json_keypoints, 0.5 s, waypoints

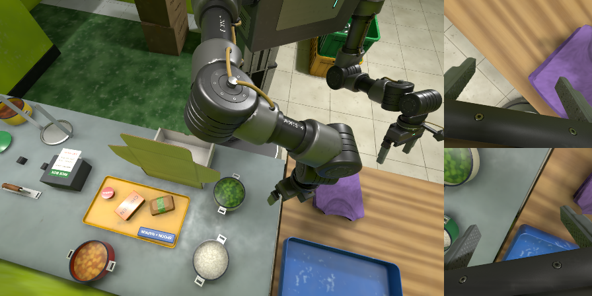R 544 -210 211, 0 0 -100, -5 100 0, 110. L 548 241 166, 42 0 -91, 0 -100 0, 110. Base. Camera 632 -478 850, -42 19 -89, 36 93 3
{"right": {"points": [544.1, -209.5, 331.4, 546.6, -274.7, 211.5, 540.5, -144.9, 211.2]}, "left": {"points": [496.8, 241.2, 275.0, 547.5, 176.1, 166.3, 547.8, 306.1, 166.3]}, "base": [0.0, 0.0, 0.000]}

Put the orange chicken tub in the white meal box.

{"right": {"points": [537.6, -346.9, 311.1, 566.0, -405.8, 193.7, 505.8, -301.1, 188.9]}, "left": {"points": [496.6, 240.5, 275.3, 547.4, 175.5, 166.6, 547.6, 305.5, 166.7]}, "base": [-0.1, 0.0, 0.000]}
